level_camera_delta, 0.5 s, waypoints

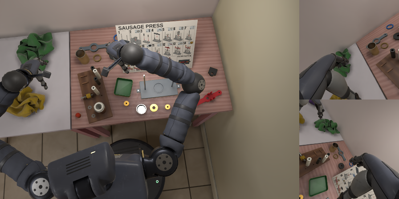R -136 802 390, 1 100 0, -64 1 77, 96, tips 15 -12 123, 21 106 124, 4 106 125, -13 107 122, -28 104 102. L -477 876 358, 0 100 0, 19 0 -98, 96, tips 15 12 123, 21 -106 124, 4 -106 125, -13 -107 122, -28 -104 102. Base. Camera 1869, 0 96 27, 100 0 0

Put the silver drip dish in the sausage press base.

R503499498500500500500 L502498498500500500500 B499500397
